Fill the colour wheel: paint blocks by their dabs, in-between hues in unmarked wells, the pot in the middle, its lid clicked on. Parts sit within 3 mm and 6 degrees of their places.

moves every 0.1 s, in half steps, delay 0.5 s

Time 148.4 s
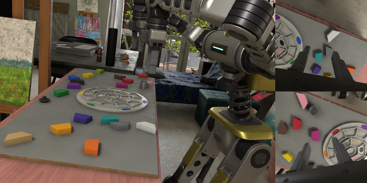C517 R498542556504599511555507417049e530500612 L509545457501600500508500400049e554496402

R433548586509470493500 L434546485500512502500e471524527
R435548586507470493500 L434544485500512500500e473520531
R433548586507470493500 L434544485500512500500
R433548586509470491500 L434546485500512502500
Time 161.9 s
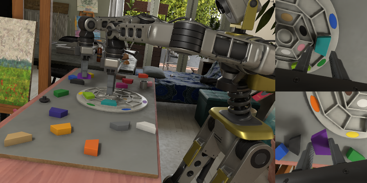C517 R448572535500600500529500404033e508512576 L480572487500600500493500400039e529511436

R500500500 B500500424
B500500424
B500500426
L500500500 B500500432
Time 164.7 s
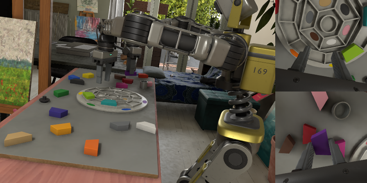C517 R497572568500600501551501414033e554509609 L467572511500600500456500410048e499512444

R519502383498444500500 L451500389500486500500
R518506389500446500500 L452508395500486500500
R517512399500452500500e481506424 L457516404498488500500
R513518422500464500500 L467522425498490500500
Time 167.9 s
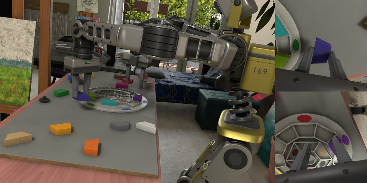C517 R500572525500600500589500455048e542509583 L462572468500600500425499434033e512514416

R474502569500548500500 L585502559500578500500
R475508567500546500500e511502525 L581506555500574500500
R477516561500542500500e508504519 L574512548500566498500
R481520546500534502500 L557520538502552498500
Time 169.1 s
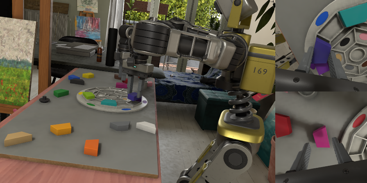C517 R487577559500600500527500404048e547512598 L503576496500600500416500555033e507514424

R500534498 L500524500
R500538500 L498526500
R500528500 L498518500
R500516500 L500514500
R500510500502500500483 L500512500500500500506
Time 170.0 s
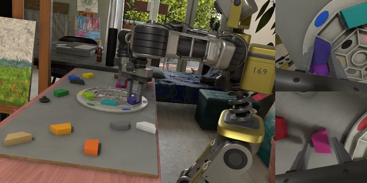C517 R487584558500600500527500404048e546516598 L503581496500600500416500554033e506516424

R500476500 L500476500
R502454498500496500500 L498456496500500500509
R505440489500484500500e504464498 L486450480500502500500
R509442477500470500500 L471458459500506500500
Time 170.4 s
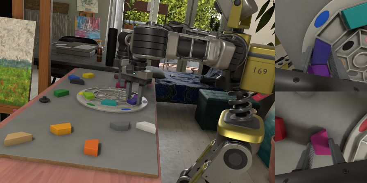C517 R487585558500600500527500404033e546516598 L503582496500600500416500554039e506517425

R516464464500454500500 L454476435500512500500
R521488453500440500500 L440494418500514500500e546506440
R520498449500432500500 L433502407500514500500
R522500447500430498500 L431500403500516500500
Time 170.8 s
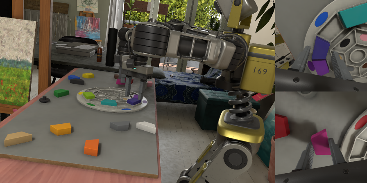C517 R488577558500600500532500405033e547512598 L502575494500600500416500555048e508514422

R522500447500430498500e494498483 L430500401500518500500
R524500447500430500500e492496479 L430500401498516500500
R522500447500430500500e494498481 L430500401498516500500
R522500447500428500500e489504475 L431500403500518502500
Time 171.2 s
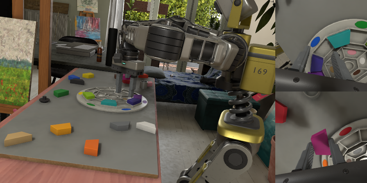C517 R492572549500600500567501426033e546510596 L490572478500600500422500562048e517515411

R522500447500428500500e491504477 L431500403500518502500
R524502447500430500500e491506475 L431502403498516500500
R522506449500434498500e491504471 L433508409498516500500
R519512456500440498500 L440516418498514500500
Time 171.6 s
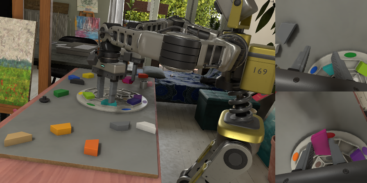C517 R497572537500600500595500469033e544510591 L475572457501600500430500571048e524518404

R514520464500452500500 L452522435498510502500
R509522475498466500500 L465522456500508502500
R505514489498482500500 L481514478
hold
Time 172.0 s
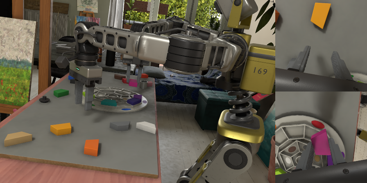C517 R502572526500600501598500521033e542511585 L461573436501600500439500579048e525518403

R502500500
hold
R500502500 L498502500
R500512500 L498518500
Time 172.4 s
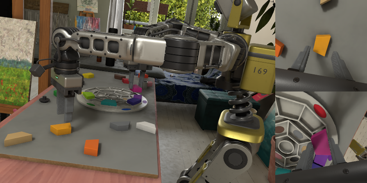C517 R504576520500600500589500546033e541514582 L453577425501600501443500582048e522519405

R500522498 L500534500
R500524498 L500536500
R500520500502500500500 L500528500
R500516500 L500518502
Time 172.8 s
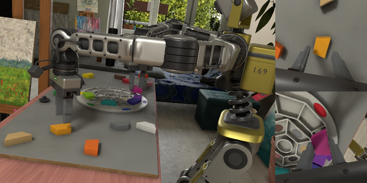C517 R504576520500600500589500546033e541514582 L453577425500600500443500582048e522519405

R500510500500500500506 L500510500498500500483
R500506500
hold
hold
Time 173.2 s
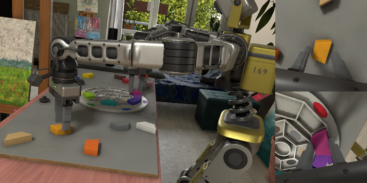C517 R504581520500600500589500546033e540516582 L453584425500600500443500582048e522520406

R500496500 L500498500
R500476500 L500478500
R500456504500502500509 L500454504
R503450526500512500500 L503440526500498500500
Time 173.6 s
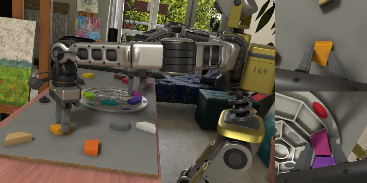C517 R504583520500600500589500546039e540517582 L453585425500600500443501582033e522521406

R506458554500526500500e517468546 L506442552500494500500
R508474586500540500500e528474571 L505462580500492500500e484482516
R510490606500552500500e538488588 L507486600500488500500
R514500619500558500500e547494593 L509498612500486500500
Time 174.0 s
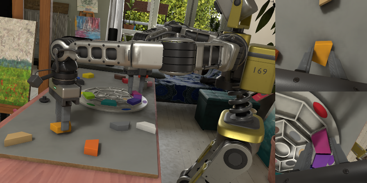C517 R504578520500600500589500545039e541515582 L453580426500600500443500582033e522520405

R514502623500560500500e555492590 L511500617500486500500
R514500625500560498500 L511500617500486500500
R512500625500560498500 L510500620502486500500
R512500625502562500500 L510502620502486500500
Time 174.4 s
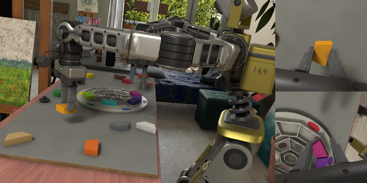C517 R506572537500600500598500519048e546510596 L454572441500600500438500579033e519517409

R514500623502562500500e565500561 L509500618500486500500
R514500623500560500500e566496553 L511500617500486500500
R512500625500560500500 L509500618500486500500e465486581
R512500625500560500500 L509500618500486500500
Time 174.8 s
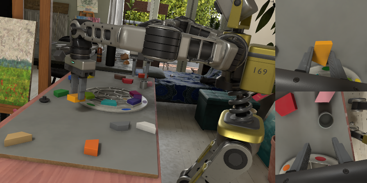C517 R508572563500600500597500475048e559510615 L456572466500600499431500572033e510515419

R514500623500560500500 L509498616502486500500
R513508617502556500500 L511506610502486500500
R512516605502552500500 L507512600500488502500
R509522581500540500500e521508512 L505520580500492502500
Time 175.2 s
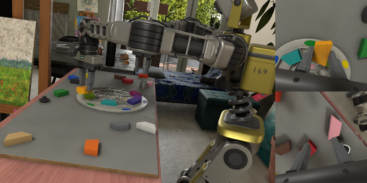C517 R511572590500600500576500435048e573510627 L459572491500600499424501564033e502513434

R505522558500528500500 L504522556500494500500
R501514530502514500500 L503516526
hold
hold
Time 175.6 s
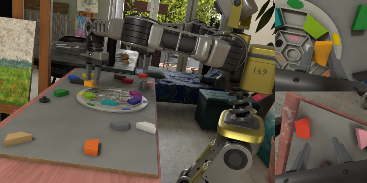C517 R514574615500600500542500409048e583512633 L460573515500600499417500556033e497514453

R500498498500500500500
R500500500
R500500500
R500510500 L498504500
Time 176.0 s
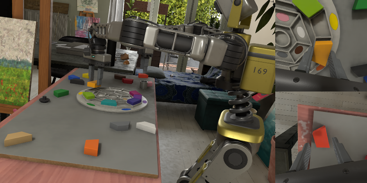C517 R514577623500600500530500405048e585513634 L461577523500600499416501554033e496515460

R500528500 L498516500
R500538500 L500524500
R500532500 L500522500
R500522500 L500516500
R500512500 L500512500
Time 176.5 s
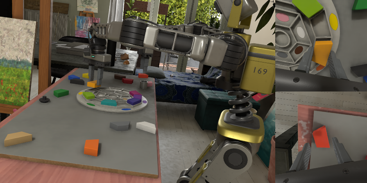C517 R514577623500600500530500405048e585514634 L461577522500600500416500554033e496515460

R500506500500500500483 L500510500502500500506e500494500
Le500492500
hold
hold
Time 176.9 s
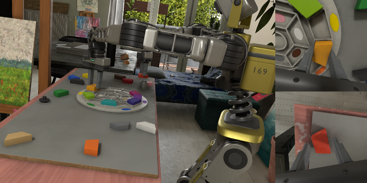C517 R514584623500600500530500405048e585516634 L461581522500600499416501554033e496518460

R500488500 L500486500
R500466500 L500464500
R497446488500490500500 L494452497498498502509
R490436469500474500500 L485454490
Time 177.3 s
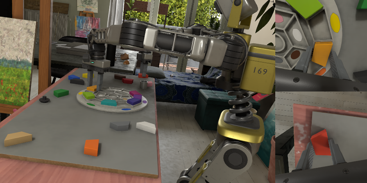C517 R514585623500600500530500405033e585517634 L461583522500600500416500554039e496517460

R480450446500452500500e476476487 L472468483498500502500
R471476427500434500500e463480480 L461486476498500502500
R468496413500422500500 L455496473496500504500
R467500407500416500500 L450500471494500505500
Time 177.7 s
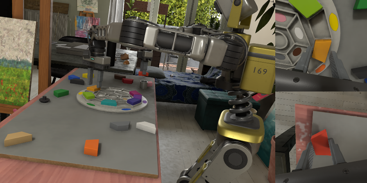C517 R514578622500600500532500405033e585515634 L460576522500600500416500554048e496514460

R467500405500414500500 L450500471495498507500
R465500405500414500500e439500459 L450500469497498506500
R465500403500414500500e438498453 L450502469496500504500
R465500403500414500500e442500450 L448502470496500504500
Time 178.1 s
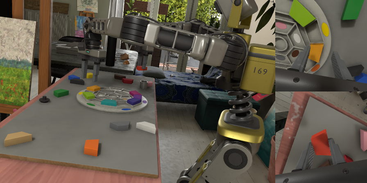C517 R509572608500600500570500429033e578511630 L453572518498600498416499554048e496513460

R467500405500414500500e443502446 L450504471497498506500
R465500405500412500500e445502440 L455508473497498506500
R465500403498412500500 L461516478496500504500
R465500403498414500500 L470522485
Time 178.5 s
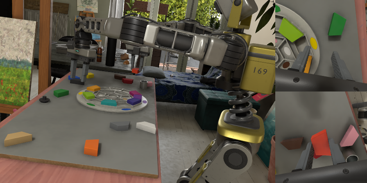C517 R502572587500600501599500485033e565511621 L442572511494600495415498553048e496514463

R467500407500414500500 L483520490498500502500
R467500405500412500500
R467504407500416500500e465506420
R468510413500422502500e468504417
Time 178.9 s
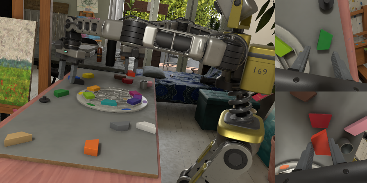C517 R494572566500600500588500547033e553512608 L432574506491599493415496553048e496516468

R474516429500434502500
R482522446500450500500
R488518467498468500500 L500500500
R494508487
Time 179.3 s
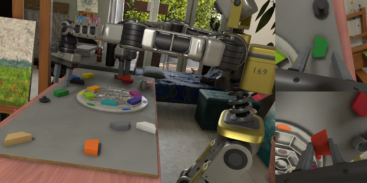C517 R488572546501600500543500590033e543514591 L430576504490599492415496553048e496518469

hold
R500500502500500502500
R500500500
hold
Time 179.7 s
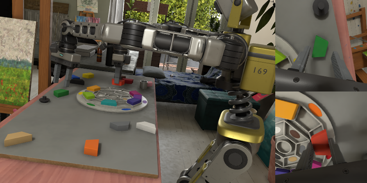C517 R483576534501600500506500600033e540517578 L430577504490599492415496553048e496518469

R500506500 L500510500
R498518500 L500528500
R498526502 L500538500
R500522500 L500532500
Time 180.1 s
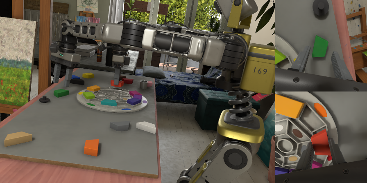C517 R483576534500600500504500600033e540517579 L430576504490599492415496553048e496518469

R500516500 L500522500
R500512500 L500512500
R500508500500500500506 L500506500500500500483
hold
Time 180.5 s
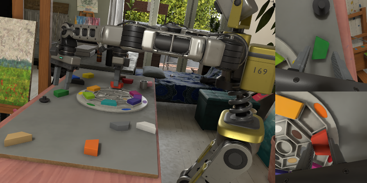C517 R483580534500600500505500600033e540519578 L430581504490599492415496553048e496521469

hold
hold
R500488500 L500488500
R500466500 L500466500
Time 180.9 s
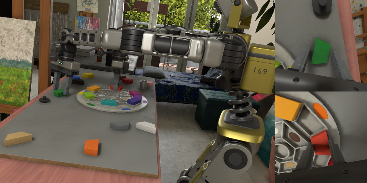C517 R483582534500600500505500600039e540521578 L430585504490599492415496553042e496522470

R499452512500502500504 L506446497500508500500
R500452532500504500500 L519438492500522498500e499458460
R501466558502508502500 L534452484500540496500e502460433
R501484578504512504500 L548476478502558496500
R499496595504516504500e523486564 L558496475502568496500
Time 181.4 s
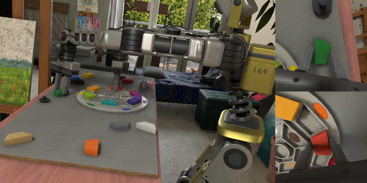C517 R483581534500600500505500600039e540519578 L430583504490599492415496553033e496521469

R499500601502516504500 L562500475502574496500
R500500605503516506500 L564500475502576496500
R500500605505516506500 L564500475502576498500
R500500605505516506500 L563502473502576500500e524500429
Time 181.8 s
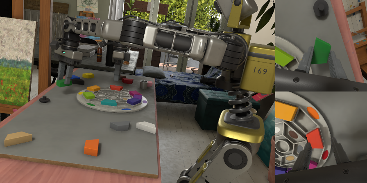C517 R483572543499600501509499600043e542515587 L435572502490599494428497569033e497514456

R500500603505516506500 L561500473502576500500e527498435
R499504601503514506500 L562502475502574500500e527502440
R499510595502514504500 L558506477502568502500
R499516581502512504500 L548514480502558504500
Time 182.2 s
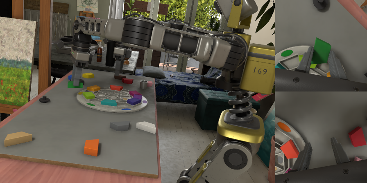C517 R483572564495600504521497598043e548514601 L449572496490600500475497597033e500514438

R499522559502510504500e514504519 L534522484500544502500
R500520536 L521520490500526500500
R500510516 L510510497500510500500
L502502500
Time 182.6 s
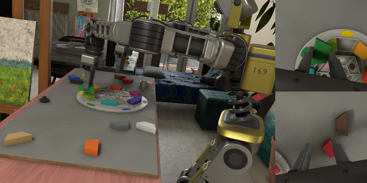C517 R482572586492599507532496595043e554515610 L462572491491599507529496596033e506514425

hold
hold
hold
hold
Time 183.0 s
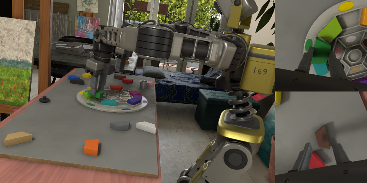C517 R482576597490599509537496593043e556516613 L468576488492599510554496584033e509516420

R498500498
hold
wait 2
R502518500 L500512500
R502534500 L502524500
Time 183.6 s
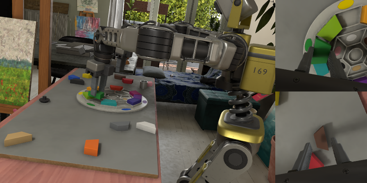C517 R482576597490599509537496593043e556516613 L468576488492599510554496584033e509516420

R500538502 L502526500
R500528502 L500518500
R500518500 L500514500
R500508500500500500482 L500512500500500500506
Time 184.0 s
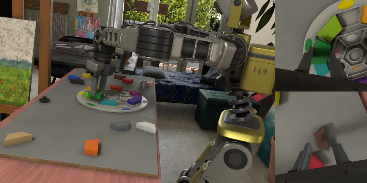C517 R482578597490599509537496593043e556517613 L468577488492599510554496584033e509517420

hold
hold
hold
R500498500 L500496500
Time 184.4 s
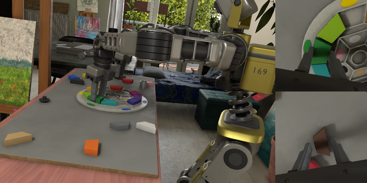C517 R482584597490599509537496593043e556520613 L469581488492599510554496584033e509518421

R500478500 L500476500
R500454496 L498456496500500500504
R497440476500494500500 L489452475498490500500
R497444452500486500500 L476460450496478500500e516482480
R494464426500476500500 L463478424496464502500
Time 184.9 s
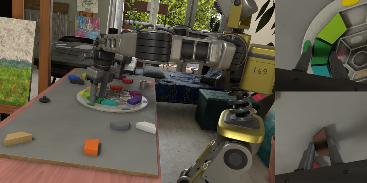C517 R482584597490599509537496593028e556520613 L468582488492599510554496584039e509518421

R492486410500470498500e476486465 L455492403494456505500
R490500396500468498500 L447500389493450505500
R490500392500466500500 L445500386493448507500
R492502392498466500500 L447502385493448507500
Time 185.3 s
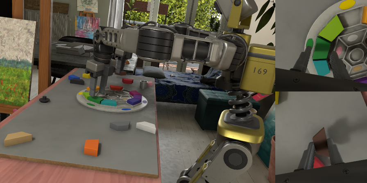C517 R482575594490599508534496594028e555515612 L467574485491599509550497587043e511515418

R492500392498466500500 L446500383493448509500
R492500392500466500500e468500435 L444500384495446511500
R491500390500466500500e472500431 L445500386495448513500
R490500392500466500500e475502426 L445500386496448515500
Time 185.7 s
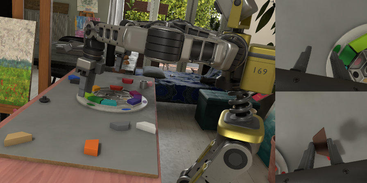C517 R480572574489599506513495599028e549514603 L457572464487599501519502598043e516516412

R490500394498466500500e477504422 L445500388496450517500
R492504398500468502500 L449506391498452516500
R494510408500470502500 L455512403498458514500
R494518428500476502500 L463518424497466512500
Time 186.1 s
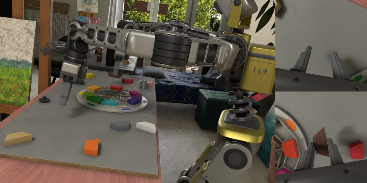C517 R479572551488599503488496599028e543515589 L445572439482598491479505598043e519518409

R494522450498484502500 L472520449499476510500e489502513
R497514474 L485514476
R499504492500498500500
hold
